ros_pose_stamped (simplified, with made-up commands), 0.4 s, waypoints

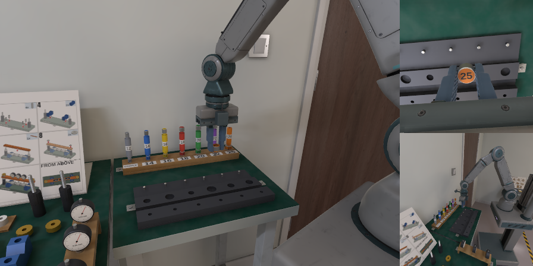R 502 54 110, -1 0 -100, -30 -95 0, 24. Base. Camera 12 471 392, 76 -55 -35, -59 -81 1
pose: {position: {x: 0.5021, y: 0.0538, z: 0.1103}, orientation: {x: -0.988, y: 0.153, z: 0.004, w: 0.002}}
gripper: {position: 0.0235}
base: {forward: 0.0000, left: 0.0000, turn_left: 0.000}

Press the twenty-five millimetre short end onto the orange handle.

pose: {position: {x: 0.5762, y: -0.0498, z: 0.1400}, orientation: {x: -0.988, y: 0.153, z: 0.003, w: 0.001}}
gripper: {position: 0.0000}
